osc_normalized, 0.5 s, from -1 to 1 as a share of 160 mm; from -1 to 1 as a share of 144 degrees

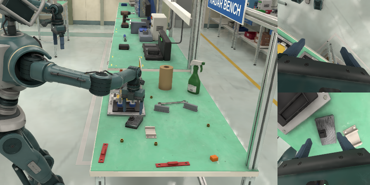R 512 -303 923, 0 0 -100, 64 -77 0, 77. L 328 256 1162, 0 0 -100, 0 100 0, 110. Base. Camera -235 -1491 1619, 51 77 -39, 84 -54 3

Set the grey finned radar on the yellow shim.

[0.028, -0.043, -0.091, 0.000, 0.000, -0.002, -0.40, 0.000, 0.000, 0.000, 0.000, 0.000, 0.000, -1.00, 0.000, 0.000, 0.000]
